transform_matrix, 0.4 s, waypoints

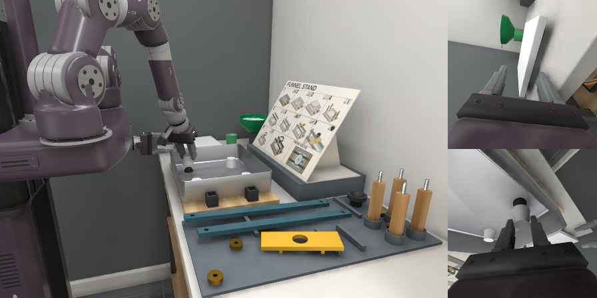R 334 180 81, 26 33 -91, -79 61 0, 34. L 286 484 45, 99 9 -8, -8 -1 -100, 62. Base. Camera 192 -804 406, 26 92 -30, 96 -27 -1
right matrix: -0.552 -0.794 0.255 0.334 -0.720 0.608 0.335 0.180 -0.421 0.001 -0.907 0.081; gripper: 0.034
left matrix: 0.089 -0.083 0.993 0.286 -0.996 -0.013 0.088 0.484 0.006 -0.996 -0.083 0.045; gripper: 0.062
base: 0.000 0.000 0.000

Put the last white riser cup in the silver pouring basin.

right matrix: -0.551 -0.794 0.258 0.333 -0.719 0.608 0.338 0.181 -0.425 0.001 -0.905 0.053; gripper: 0.031
left matrix: 0.089 -0.082 0.993 0.286 -0.996 -0.013 0.088 0.484 0.005 -0.997 -0.083 0.045
